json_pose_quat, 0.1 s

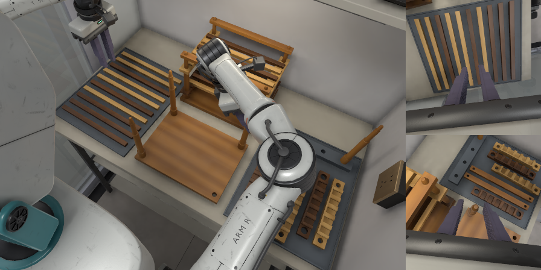R 580 -153 180, 18 -46 -87, -93 -37 0, 45. L 540 339 189, 0 0 -100, -100 4 0, 25. Base. Camera 113 -236 846, 46 23 -86, 51 -86 4
{"right": {"position": [0.580, -0.153, 0.180], "rotation": [0.143, 0.801, -0.541, 0.211], "gripper": 0.045}, "left": {"position": [0.540, 0.339, 0.189], "rotation": [0.001, -0.693, 0.721, -0.001], "gripper": 0.025}, "base": [0.000, 0.000, 0.000]}

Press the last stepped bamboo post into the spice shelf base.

{"right": {"position": [0.570, -0.126, 0.199], "rotation": [0.140, 0.808, -0.531, 0.213]}, "left": {"position": [0.540, 0.340, 0.189]}}
